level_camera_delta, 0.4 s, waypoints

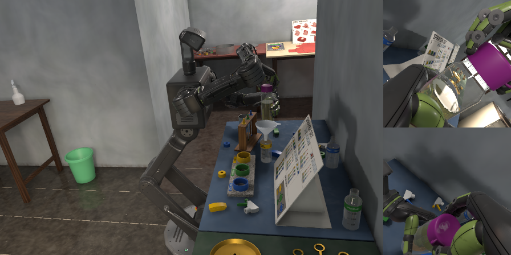R 323 518 1535, 0 100 0, 99 0 -12, 48, tips 15 14 125, 24 76 125, 7 76 125, -10 43 56, -22 41 51. L 297 610 1507, -79 1 -61, -61 1 79, 94, tips 15 8 124, 21 -101 126, 4 -101 125, -13 -102 122, -27 -97 106. Base. Camera 1642, -5 41 91, 99 11 0

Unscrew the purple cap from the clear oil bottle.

R500498500500500500486t503542487i498478494m499479493r500500500l500500500 L500500500500500500480t500499500i500520500m500521500r500521500l500504502 B500500500
